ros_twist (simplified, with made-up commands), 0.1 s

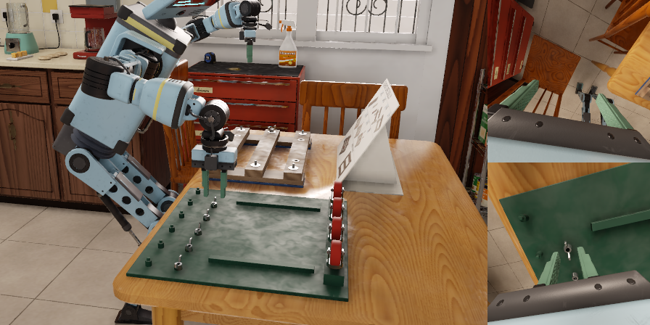R 327 -658 810, 0 0 -100, 98 -19 0, 34. L 449 377 1019, 0 0 -100, 0 -100 0, 110. Base. Camera 367 -1925 1338, 3 94 -33, 100 -2 2

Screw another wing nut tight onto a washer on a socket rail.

right_twist: {linear: {x: -0.004, y: 0.003, z: -0.056}, angular: {x: 0.00, y: 0.00, z: 0.00}}
right_gripper: {position: 0.034}
left_twist: {linear: {x: 0.000, y: 0.000, z: 0.000}, angular: {x: 0.00, y: 0.00, z: 0.00}}
left_gripper: {position: 0.110}
cmd_vel: {linear: {x: 0.000, y: 0.000}, angular: {z: 0.00}}
